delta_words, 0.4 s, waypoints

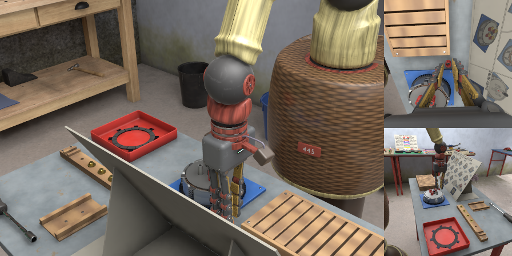R 53 573 690, 1 100 0, -71 1 -71, 24. Camera 620, -2 49 87, 100 3 0

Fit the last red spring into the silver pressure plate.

R left 1 down 12 tipaway 0
